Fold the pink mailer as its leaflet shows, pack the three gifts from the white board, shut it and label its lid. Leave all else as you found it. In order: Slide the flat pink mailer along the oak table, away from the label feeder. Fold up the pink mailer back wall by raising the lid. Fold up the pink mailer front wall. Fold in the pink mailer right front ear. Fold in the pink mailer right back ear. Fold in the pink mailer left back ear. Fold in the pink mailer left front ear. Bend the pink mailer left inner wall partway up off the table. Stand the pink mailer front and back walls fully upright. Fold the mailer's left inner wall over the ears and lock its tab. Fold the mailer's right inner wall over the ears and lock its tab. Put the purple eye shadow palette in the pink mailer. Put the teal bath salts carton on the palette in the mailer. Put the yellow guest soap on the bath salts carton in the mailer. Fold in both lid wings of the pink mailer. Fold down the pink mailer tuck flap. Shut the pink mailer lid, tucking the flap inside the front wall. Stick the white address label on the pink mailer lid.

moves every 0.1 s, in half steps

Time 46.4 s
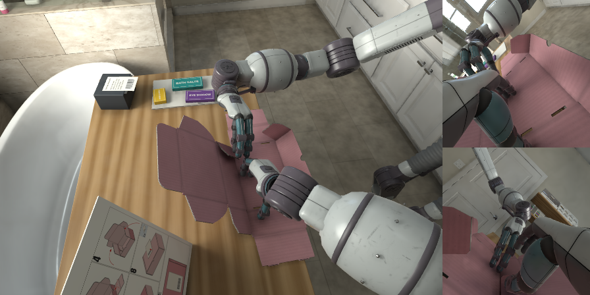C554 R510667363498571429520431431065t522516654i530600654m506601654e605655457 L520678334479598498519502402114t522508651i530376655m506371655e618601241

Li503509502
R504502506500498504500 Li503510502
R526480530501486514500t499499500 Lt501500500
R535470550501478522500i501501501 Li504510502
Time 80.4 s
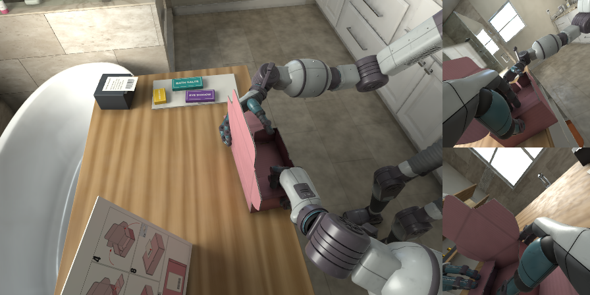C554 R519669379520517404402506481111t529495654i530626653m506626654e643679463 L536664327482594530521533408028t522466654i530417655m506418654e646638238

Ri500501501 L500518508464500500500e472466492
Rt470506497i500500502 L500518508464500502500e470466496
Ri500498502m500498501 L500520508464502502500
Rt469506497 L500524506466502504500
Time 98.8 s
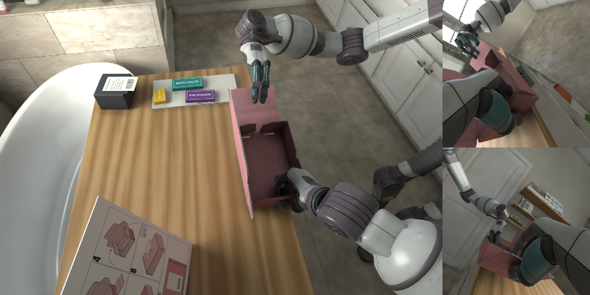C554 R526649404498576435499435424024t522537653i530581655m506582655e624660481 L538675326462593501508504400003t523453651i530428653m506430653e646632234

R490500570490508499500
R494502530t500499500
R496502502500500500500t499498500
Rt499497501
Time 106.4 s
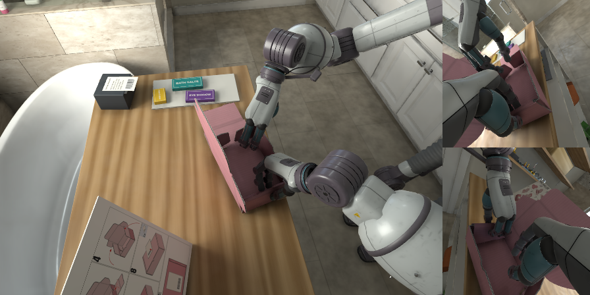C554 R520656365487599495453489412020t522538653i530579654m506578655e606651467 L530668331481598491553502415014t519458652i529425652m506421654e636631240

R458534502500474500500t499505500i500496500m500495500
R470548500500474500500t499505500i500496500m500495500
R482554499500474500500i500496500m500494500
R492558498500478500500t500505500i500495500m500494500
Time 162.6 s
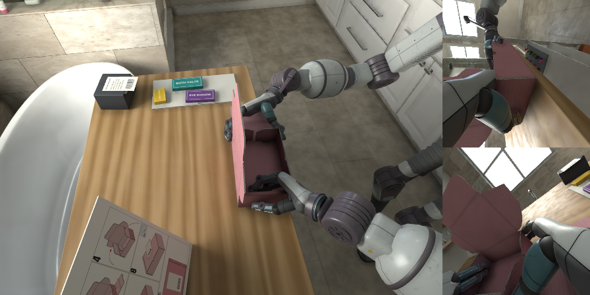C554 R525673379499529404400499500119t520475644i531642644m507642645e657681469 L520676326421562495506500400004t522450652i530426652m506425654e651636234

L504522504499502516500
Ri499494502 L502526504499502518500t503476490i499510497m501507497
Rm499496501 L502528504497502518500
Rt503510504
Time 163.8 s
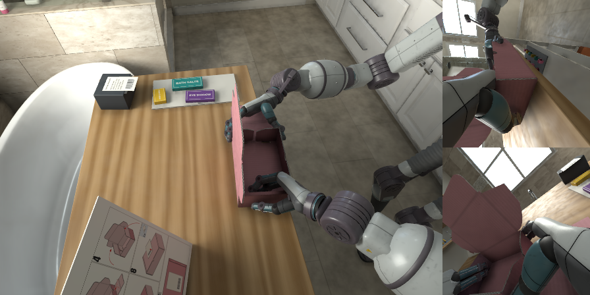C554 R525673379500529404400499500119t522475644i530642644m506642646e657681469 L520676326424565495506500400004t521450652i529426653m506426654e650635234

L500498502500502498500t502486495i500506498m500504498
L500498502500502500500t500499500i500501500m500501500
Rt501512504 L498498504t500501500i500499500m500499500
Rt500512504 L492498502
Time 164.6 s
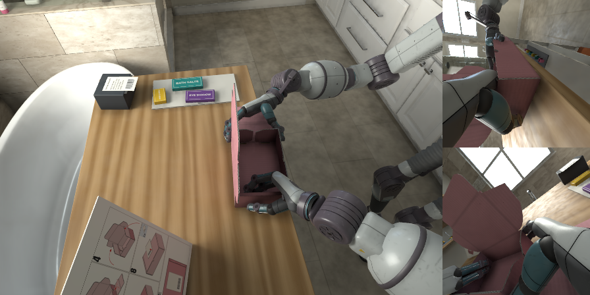C554 R524673379498529404400499501119t523477645i530643643m506643645e657681469 L517676326425565496506500400008t522453652i530425653m506424654e647634235

Ri501492503 Lm500501500
Rt498510504 Lt499502500i500496501
Ri501491504m501494502 Lt500498500i500499501
Rm501493502 Lt501487496i500506499m500504499
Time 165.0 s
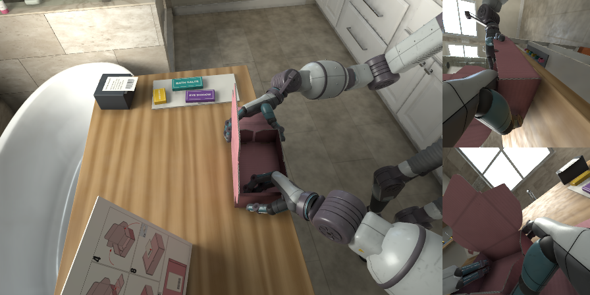C554 R524673379498529404400499502119t522476645i530642643m506643645e657681469 L517676326424565496506500400010t521455653i530423654m506424654e647634235

Lt503475490i500515495m500507497
Ri500490504 Lt503472488i500516494m500508496
L500500502t503474489m500509497
Rt499510503m500493502
Li499513495
hold
Ri500490504m500492502 Lm500508496
L500502502500500502500
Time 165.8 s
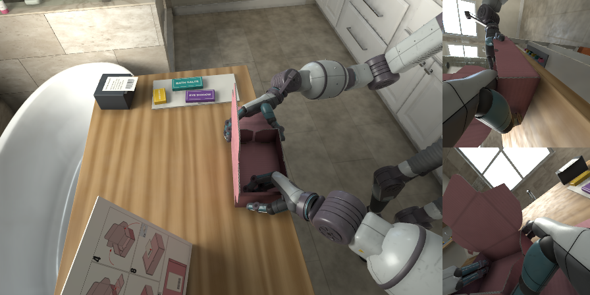C554 R524673379498529404400500502119t522476645i531642643m507642645e657681469 L517676326424565496505500400003t522451652i529427653m506426654e647634235

Rt498510503 L500506502500500506500
Ri500490504 L502510502499500510500
L502512502499500514500
Ri501489504 L502516502499500514500
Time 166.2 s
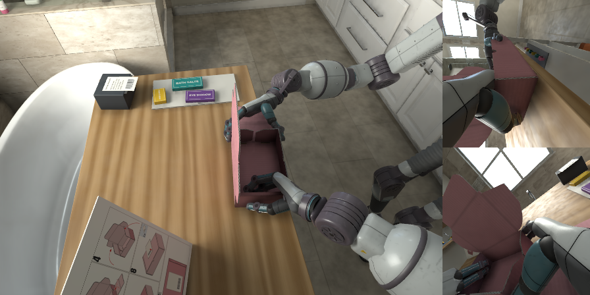C554 R524673379498529404400499502119t521476645i530642644m506642645e657681469 L517676326421561496505500400003t521451652i529427653m506426653e649636235

L502520500499500514500
L502526500499500516500
Rt499510504m500492502 L502530500499500520500
L502534500499502524500
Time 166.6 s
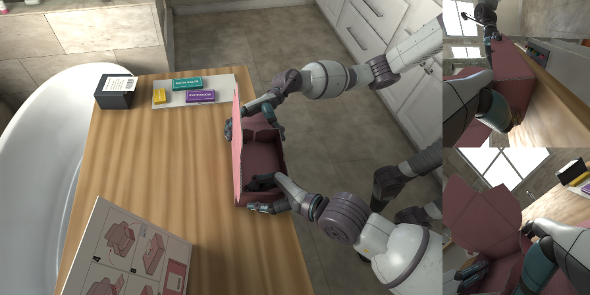C554 R525673379497529404400499502119t521476645i532641644m507642645e658681468 L517676326419559495507501400004t521451652i529427653m506426654e650637235

Ri499490504 L502538500498502528500
Ri499490504 L502542500498502530500
Ri498490504
R496506496500494496500t500511504m498492503
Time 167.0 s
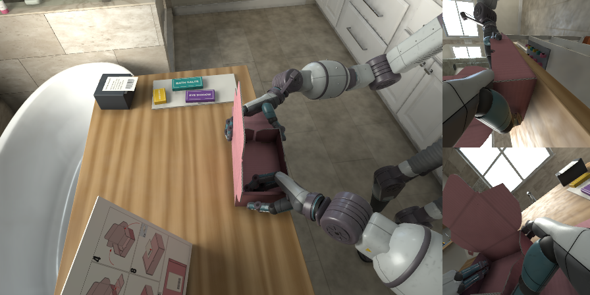C554 R525673379497529404400498503119t520475645i532641644m508642645e658681468 L517676326418557494507501400004t521451652i529428653m506426654e651638236

Rt500511504
hold
hold
Ri498490504 L500544500498504532500
L498550500498504534500
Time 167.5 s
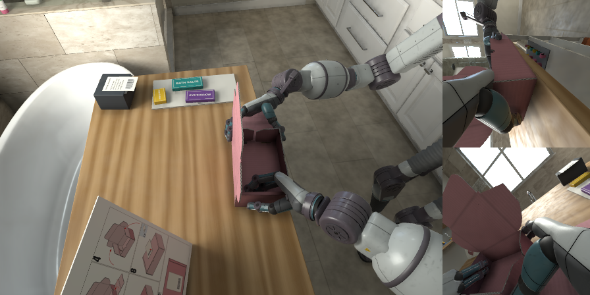C554 R525673379497529404400498502119t521475645i531641644m507642646e658681469 L517676326418558494507501400004t521451652i529428653m506426654e651638236

Rm499492502 L498554500498504534500
Ri498490503 L498560498496504534500
L496566498496504536500
Rt501511503 L496572498494504536500
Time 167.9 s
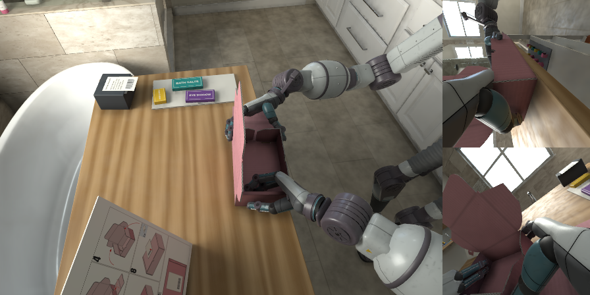C554 R525673379497529404400498502119t520475645i531641644m507642646e658681468 L517675327417555496507503400004t522452652i529429653m506427653e652638235

Rm499492501 L496574496
hold
hold
Rt501511504
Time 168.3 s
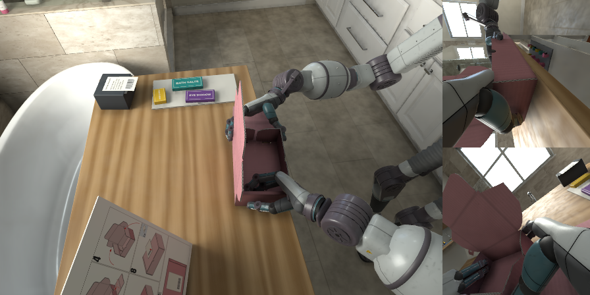C554 R525673379497529404400497502119t521476645i530641644m506642645e658682468 L517675327416555496507503400004t522453652i529429652m506427653e651637235

hold
L494574494492502532500t502477491i500508497m501505498
R492506496 L494572494493502526500t501482493i500505498m500504498
L494568494493502522500t501485495i500504499m500503499
Rt501511504m499492503 L494564496493502518500t501487496i500502499m500502499
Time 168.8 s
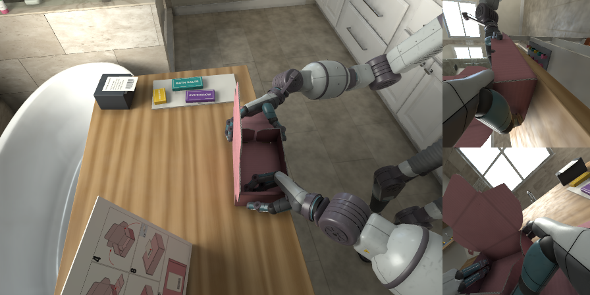C554 R525673379498529404400499502119t522476645i529641643m505641645e658681468 L517676327419558496506502400005t522453652i530428653m506427653e650636235

L494558496495502518500t501488496
Ri501490504m501492503 L494552496497502516500t501490497i500501500m500501500
L492548496499502518500
Ri502490504 L492546496t504492498i500501500
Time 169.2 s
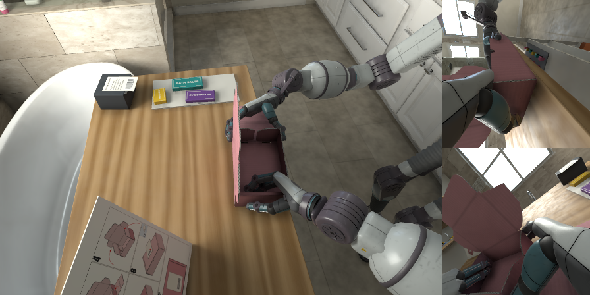C554 R525673379498529404400499502119t522475645i529641644m505641646e657681469 L517677327421561495506501400005t518453652i530427653m506426654e648635235

Rm501492502
Rt499511504
Rt498511504m501493502
Ri501491504 Lt503492498
Rm501493502
Rt499508503i500501500m500498501 L492544496499502518500t503490497i500502499
Rt499514505i499498501 L492532498499504510500t504481493i500508497m501505498
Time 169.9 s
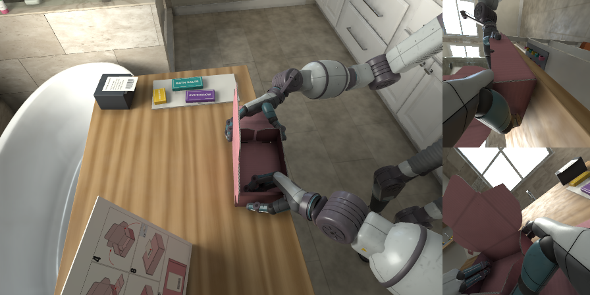C554 R525673379498529404400500502119t522475645i530643644m506642646e657681469 L517677327421562495507501400005t519453652i530427653m506426654e649636235

Rt500524507i499492503m500494502 L492518498500506500500t506473489i500513495m501508497
Rt500528507i499487504m500491502 L492504500500508492500t506473489i500513495
Rt501526507i500486505 L494490502501508486500t505478491i500511496m500506497
Rm500489503 L498490504501506488500t501492498i500504499m500502499
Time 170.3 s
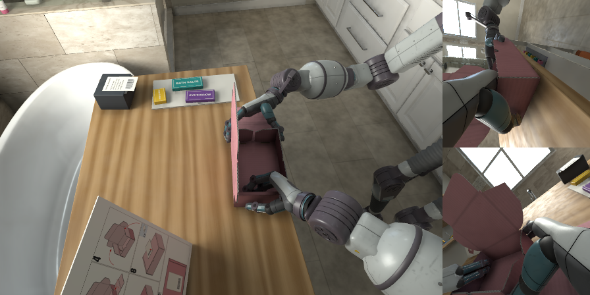C554 R524673379499529404400500501119t522478646i529643643m506643646e657681469 L516676326428569498503500400004t520452652i530428653m506427653e645631234

Lt499501500i499500500m500499500
Rt500525506i500486505 L506502506t499501500i499499500
Lt499501499m500498500
Li500498500
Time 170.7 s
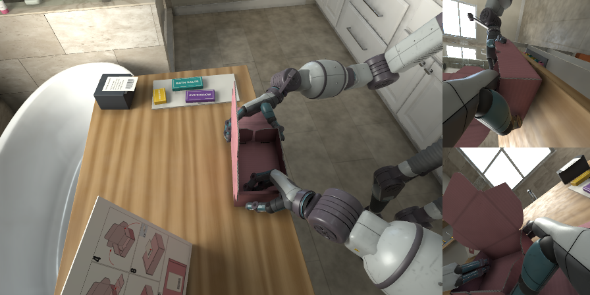C554 R524673379499529404400500501119t522479646i529643643m506644646e657681469 L517675327428569499502500400010t519457653i529426653m506426653e644630234

L500506500t500500499i500497500m500497500
Lt500501499i501495500m500497500
hold
Rt499524506i500485505 Li500498500
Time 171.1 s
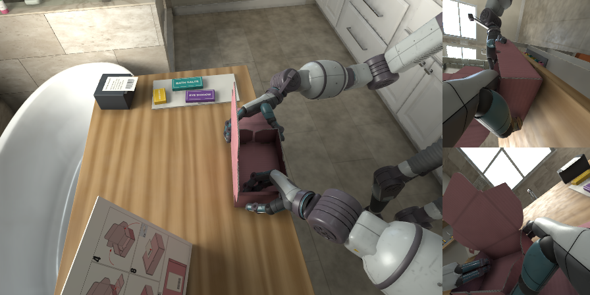C554 R524673378500529404400500500119t522479646i529643643m506643646e657681469 L517675327428569499502500400016t519459652i530421653m506423653e644630234

L500504500t500499500
L494504500i500501500
L486504501t499498500
L482504501
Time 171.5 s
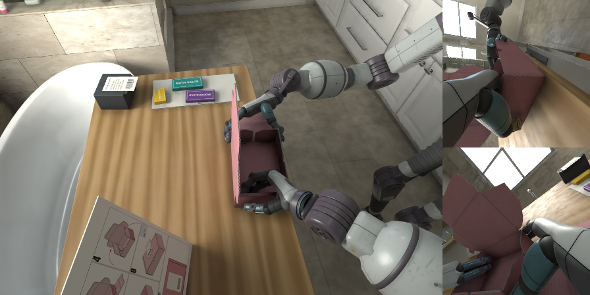C554 R524673378500529404400500500119t521479646i530643643m506643646e656681469 L515675327428569499502500400016t519459652i530422653m506422653e643630235

L482504501
L488504499t500497499
Li499501499
hold
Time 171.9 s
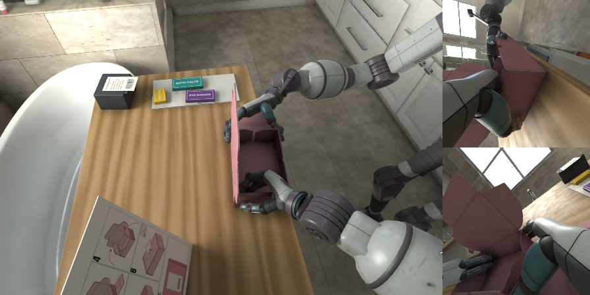C554 R524673379499529404400500501119t521479646i530643643m506643646e657681469 L513676327428569499502500400015t519458652i529422653m506422653e641630236

Li499502499
Li500502500
Rt500523506
hold
R502502498
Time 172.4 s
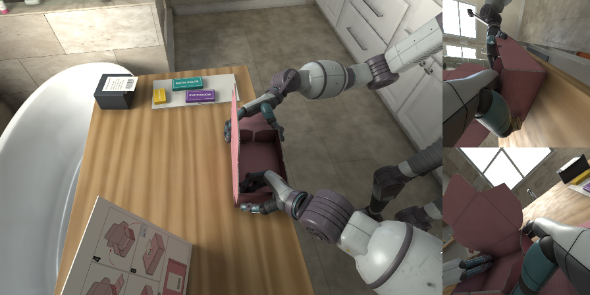C554 R524673379499529404400500501119t521479646i530643643m506643646e657681469 L513676327428569499502500400015t519458652i529423653m506422653e641630236

R504502498 Lt500498500
Ri500484506
hold
Li501501500
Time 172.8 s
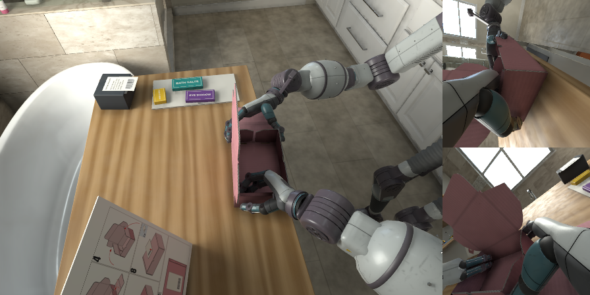C554 R525673379499529404400500501119t522479646i530643643m506644646e657681469 L513676327428569499502500400015t518458652i530423653m506422653e641630236

hold
Rt500512504i500491504m500494502 L500502498500500502500t503502501i501495502m500501501
Rt500501500i500499500m500499500 L500504496500500506500m500503501
Rt500499500i500500499m500501500 L500504496500500506500i500495501
R500500500t500501500 L500502496500500504500t501500500i499500500m500499500
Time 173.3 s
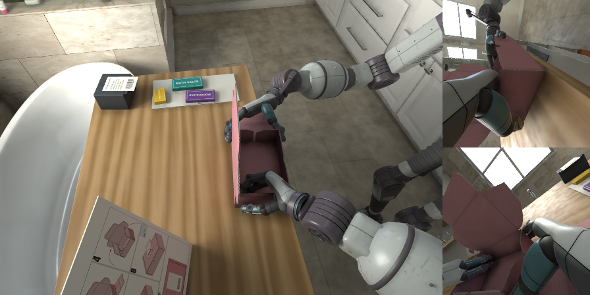C554 R525674378499529404400500500119t522476645i530645642m506645645e657681469 L513676327426567499502500400018t521460653i530418655m506424655e642631236

Rm500499500 Lt501490497i499507498m500502499
Ri500499501 Lt502479493i499515496m500506497
Ri500498502 Lt503471489i500519494m500510496
Rt499503501 Lt503476490
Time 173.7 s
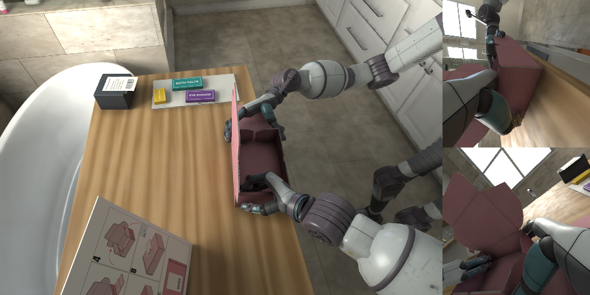C554 R525673379500529404400500500119t522476645i530645642m506645645e657681469 L513676326426567499502500400004t522451651i530427653m506426653e643631236

Rt500503502m500498501 Lt503479491m500508497
Rt502504502i500497502 L500502502t503479491
Ri500496502 L500506502500500506500
R500502498t502505502 L500512502501500512500
Rt501506502m500497501 L502518502501500516500
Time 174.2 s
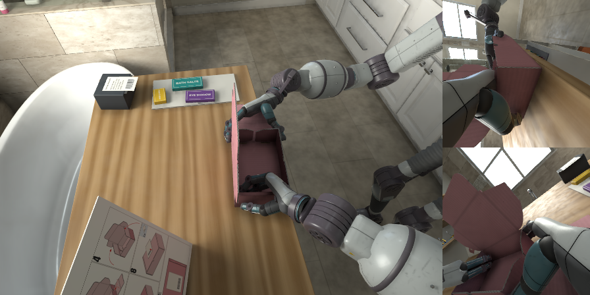C554 R525673379500529404400500500119t523476645i530645642m506645645e657681469 L513676326423564499502501400003t521451651i530427652m506426653e644631235

Rt502506502i500496501 L502522502499500516500
Rt502506502i500495501 L500530502499500518500
Rt501506503i500495502 L500536502499500522500
Rt501507502 L500542500498500528500
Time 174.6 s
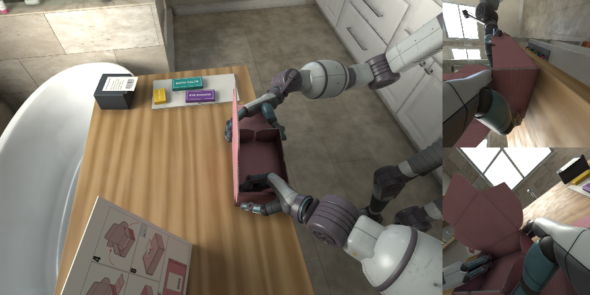C554 R525673379499529404400499501119t524476645i530645642m506645645e657681469 L513676326420561498503501400004t522451651i530427652m506426653e645633236

Rt500507502 L500548500498502532500
Rt499507502 L500550498
Rt498507503i499494503m500497501
hold
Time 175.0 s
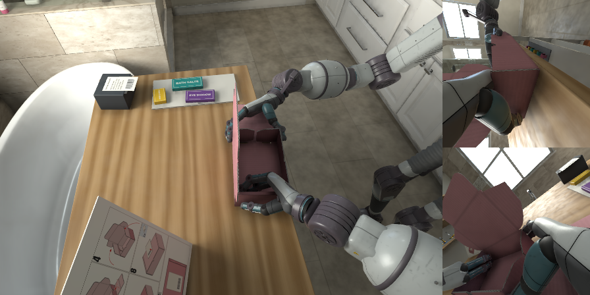C554 R526673379499529404400500501119t523477645i529645642m506645645e658681469 L513676327420560498504502400004t522452651i530428652m506427653e646634236

Rm500496501 L500550498496504532500
hold
Rt499508503i500493503
Rt499509503 L500554496t502482493i499508497m500505498
L500558496494504532500t501487496i499504499m500503499
L500562496494504534500t501491497i500502499m500502499
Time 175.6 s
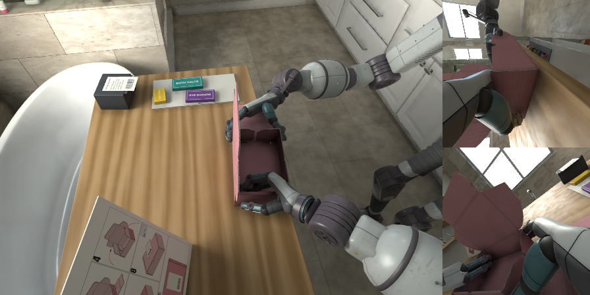C554 R526673379499529404400499501119t522477645i529644642m506644645e658681469 L513676327419559498504502400004t522452651i530428652m506427653e646634236

L500568496494504534500t500493498i500501500m500501500
L500574496494504534500t500494498i500499500
Ri501493503 L502578494494504536500t499494498
Rt500509503 L502582492t499494498m500499500
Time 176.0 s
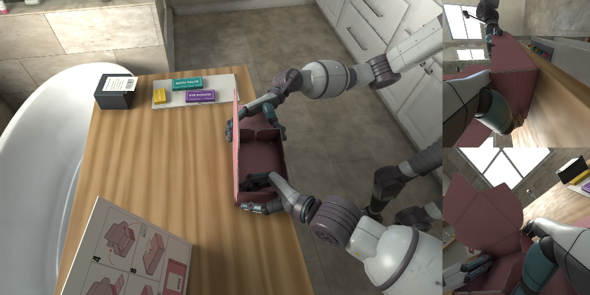C554 R526673379499529404400500501119t522477645i529644642m505644645e658681469 L513675327417556499504504400007t524455652i530427652m506428653e647635236

L502584492t498494499i500499501
Rt500510503i501492504m500496501 Li500498501
Rt500510503 Lt497494499
Rt501510503m501495500 Lm500498501
Lt498495498
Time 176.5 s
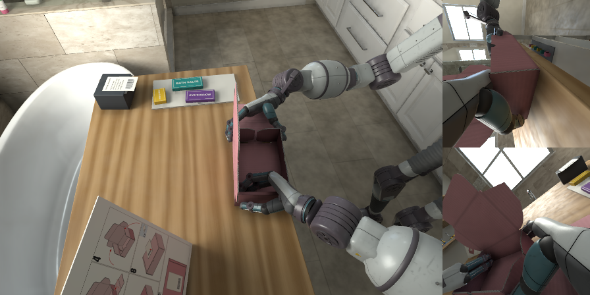C554 R526673379498529404400500502119t523478645i530645643m506644645e658681469 L513675327416555500504505400009t524456653i530425653m506428652e647635236

Ri501491503
Rt501508503i501493502m500497500 Lt498493498i500501500
Rt503506503i500496500m500500498 L503582490490502528500t499487496i500504499m500501500
Rt503505503 L503576490491502524500t500483495i500507498m500502500
Rt503505503i500497500m500501498 L500572492491502522500t500484494
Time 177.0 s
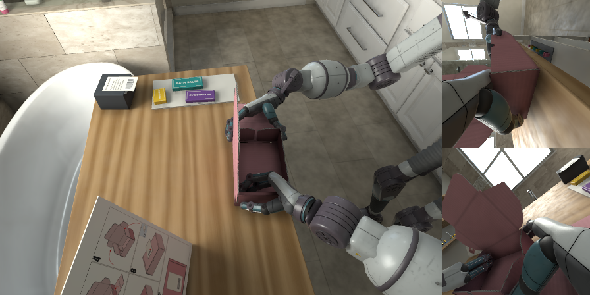C554 R526673379499529404400499501119t525476645i530644641m506645643e657681469 L513675327417556499504504400006t523454653i530429653m506428653e647635236

Rt498504502i500498500m500501499 L500566492491502522500t500483494i500506498m500504499
Rt503504502i500499500
Rt497504502m500501500
Rt501504502i500500501m500502501 L500562494497504526500
